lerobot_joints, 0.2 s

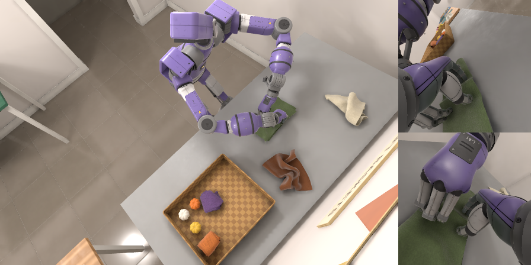R joints 94 27 -72 77 91 -60 -48, 563 -17 21, 6 1 -100, 8 100 1, 40, tips 15 18 125, 21 74 125, 4 74 125, -13 72 122. L joints 108 35 -99 100 93 -38 -41, 485 -11 20, 18 -5 -98, 9 100 -4, 41, tips 15 -18 124, 21 -74 125, 4 -73 125, -13 -73 122. Torso joints 384. Base. Camera 818 -632 1311, -40 22 -89, 76 62 -19
{"right_j1.pos": 94.1, "right_j2.pos": 27.4, "right_j3.pos": -72.2, "right_j4.pos": 76.6, "right_j5.pos": 91.3, "right_j6.pos": -59.7, "right_j7.pos": -47.6, "right_grip.pos": 42, "right_thumb_x.pos": 14.7, "right_thumb_y.pos": 18.5, "right_thumb_z.pos": 124.6, "right_index_x.pos": 20.7, "right_index_y.pos": 73.9, "right_index_z.pos": 125.5, "right_middle_x.pos": 4.0, "right_middle_y.pos": 73.5, "right_middle_z.pos": 125.4, "right_ring_x.pos": -12.8, "right_ring_y.pos": 71.5, "right_ring_z.pos": 121.9, "left_j1.pos": 107.7, "left_j2.pos": 34.9, "left_j3.pos": -98.9, "left_j4.pos": 99.6, "left_j5.pos": 93.2, "left_j6.pos": -38.1, "left_j7.pos": -40.5, "left_grip.pos": 42, "left_thumb_x.pos": 14.6, "left_thumb_y.pos": -17.7, "left_thumb_z.pos": 124.1, "left_index_x.pos": 20.8, "left_index_y.pos": -74.1, "left_index_z.pos": 125.1, "left_middle_x.pos": 3.6, "left_middle_y.pos": -72.8, "left_middle_z.pos": 125.1, "left_ring_x.pos": -12.8, "left_ring_y.pos": -72.6, "left_ring_z.pos": 121.7, "t1.pos": 384.3, "forward.pos": 0.0, "left.pos": 0.0, "turn_left.pos": 0.0}

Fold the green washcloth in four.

{"right_j1.pos": 94.0, "right_j2.pos": 27.3, "right_j3.pos": -72.3, "right_j4.pos": 76.3, "right_j5.pos": 91.3, "right_j6.pos": -59.7, "right_j7.pos": -47.8, "right_grip.pos": 33, "right_thumb_x.pos": 14.7, "right_thumb_y.pos": 22.9, "right_thumb_z.pos": 124.6, "right_index_x.pos": 20.7, "right_index_y.pos": 68.9, "right_index_z.pos": 125.5, "right_middle_x.pos": 4.0, "right_middle_y.pos": 68.5, "right_middle_z.pos": 125.4, "right_ring_x.pos": -12.8, "right_ring_y.pos": 65.5, "right_ring_z.pos": 121.9, "left_j1.pos": 107.5, "left_j2.pos": 34.8, "left_j3.pos": -98.9, "left_j4.pos": 99.4, "left_j5.pos": 93.2, "left_j6.pos": -38.0, "left_j7.pos": -40.8, "left_grip.pos": 34, "left_thumb_x.pos": 14.7, "left_thumb_y.pos": -20.9, "left_thumb_z.pos": 124.1, "left_index_x.pos": 20.8, "left_index_y.pos": -70.1, "left_index_z.pos": 125.1, "left_middle_x.pos": 3.6, "left_middle_y.pos": -67.8, "left_middle_z.pos": 125.1, "left_ring_x.pos": -12.8, "left_ring_y.pos": -67.6, "left_ring_z.pos": 121.7, "t1.pos": 384.2, "forward.pos": 0.0, "left.pos": -0.1, "turn_left.pos": 0.0}
